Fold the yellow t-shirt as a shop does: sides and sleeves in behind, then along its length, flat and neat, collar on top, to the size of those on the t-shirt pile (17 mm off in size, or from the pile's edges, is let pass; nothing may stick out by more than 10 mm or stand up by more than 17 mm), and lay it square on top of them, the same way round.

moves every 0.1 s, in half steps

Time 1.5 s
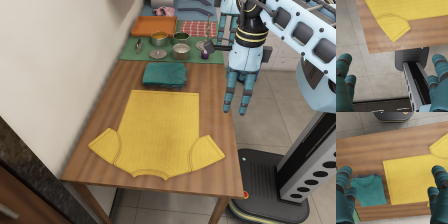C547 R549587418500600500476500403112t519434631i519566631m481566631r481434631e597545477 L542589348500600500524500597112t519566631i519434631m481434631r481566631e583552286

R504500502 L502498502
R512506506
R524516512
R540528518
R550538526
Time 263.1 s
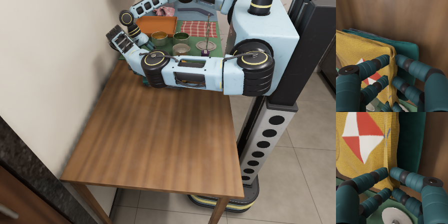C547 R475648484545589487411545503000t517489629i519504626m481507628r481491628e521576512 L474648454546588514411545510002t519510628i519491629m481490629r481507628e493596383

hold
R500502498 L500502498
R498504498 L496504498
R494508498 L494508498
R492510498 L494510496
R492512498 L492512496
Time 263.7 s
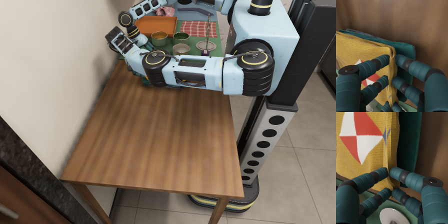C547 R474650484545589487411545503000t517489629i519504626m481507628r481492628e520577511 L472649454546588514411545510002t519510628i519491629m481490629r481507628e493597385

R492512498 L492512496
R492510498 L492510498
R492510498 L492510496
R492510498 L492508496
R494508498 L494508496
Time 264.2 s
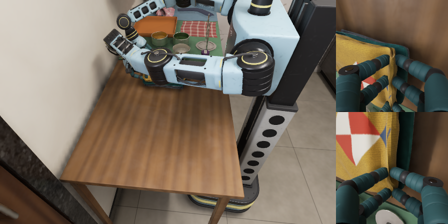C547 R472652484545588487411546503000t517489629i519505627m481507628r481491628e519580508 L470652454546588514411545510003t519510628i519491629m481490629r481507628e495597388

hold
R500502498
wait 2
R500500498500500502500t501518491i500478486m500475485r500526484 L500500498500500502500t500483492i500527483m500528482r500475485
R498500498500500504500t501516492i500480488m500478487r500523486 L498500498500500504500t500485494i500524486m500526485r500478488
R496500498500500508500t501511495i500487494m500484492r500517492 L498498498500500508500t500490496i500518491m500519490r500485492
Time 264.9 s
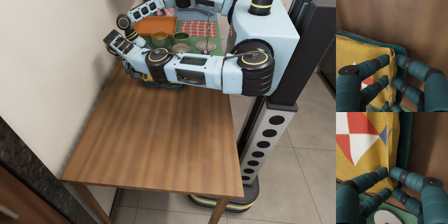C547 R471653484544589487411545503000t518489629i519505627m481508628r481491628e518580508 L469653454545588514411544510003t519510628i519490629m481490630r481508628e495597389

R494498500502500510500t501500500i500503501m500500499r500501500 L498498498500500510500t499502501i500502499m500503498r500500499
R494498500502500512500t501492502i500514504m500511503r500490503 L498498498500500510500t499509502i500491502m500492501r500511503
R496498498502500512500t501491502i500515503m500513503r500488502 L496498496502498510500t499511502i500489502m500490501r500513503
R496500498500502514500t500490502i500515503m500513503r500487502 L494500498502498514500t500510502i500489502m500489502r500512503
R494500498500502516500t500496501i500507501m500507501r500493501 L494500496502498516500t500504501i500493501m500494501r500506501e488492478
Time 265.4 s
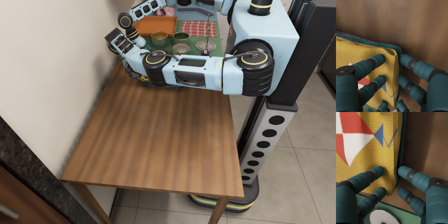C547 R470653484536592488407537504022t519480631i519518631m481518631r481482631e520578511 L467653454538591515407537509022t518520631i519481631m481482631r481519631e493597385

R492500498500502518500t500499500i500502500m500502500r500498500 L492500498502498516500i500498500r500502500
R488498500502500518500t500501500i500499500 L490500498502498516500t500499500m500501500r500499500
R488498500502500516500t500503499i500496499m500496499r500504499 L488498498502500516500i500501500m500501500r500499500
R486498500502500516500t500506498i500490497m500490497r500509497e508488506 L486498498500500518500
R488500500500502516500t500510497i500486495m500485495r500515495e506488506 L488500498500498516500i500502500
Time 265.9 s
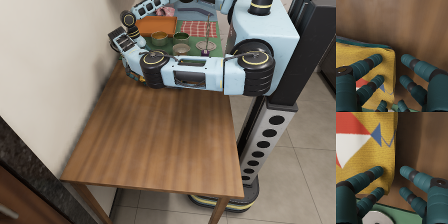C547 R467653484524596488403525505020t519481630i519518630m481518630r481481630e523576514 L464653454526595516404525509026t518521631i519478631m481480631r481520631e491595381

R488498500500502514500t500507498i500489497m500489497r500511497e504492504 L490498498500498514500
R492492500500502510500t500503499i500496499m500496499r500505499 L492492498502498510500
R494482498500500508500t500500501i500501502m500501502r500499502 L494484498502500508500i500503499
R500468498502500508500t500499501i500504502m500504502r500497502 L500468498502500508500
R508454498502500510500t500492502i500511503m500512503r500489503 L508454498500500510500
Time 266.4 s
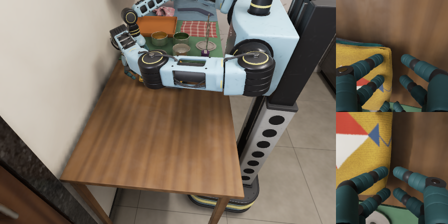C547 R464651484516598489402517505006t519487629i519510629m481510629r481489629e524573515 L462651454518597516402517508024t518521631i519480631m481480631r481520631e490593378

R522438496502500512500 L520438496500498512500i500500501
R534428496500500516500i500508502r500492502 L532428496500498514500i500499500
R548426496500500516500t500498501m500504501e556456542 L548426494502498516500e490458464
R558432494500502516500e562458542 L558432494502500516500i500499500
R562446494500502514500 L562446494502500514500
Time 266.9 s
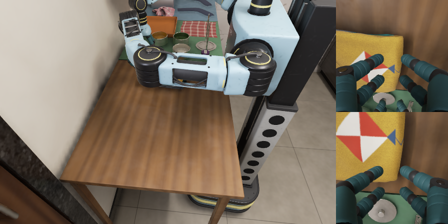C547 R471636484504599489400505506023t519480631i519519631m481520631r481480631e535564524 L469636454506598517400505507024t518521631i519480631m481480631r481520631e488585371

R560460494500500510500 L560462494500500512500
R548474496500500506500 L548476494
R534486496 L536486496
R520494496
hold
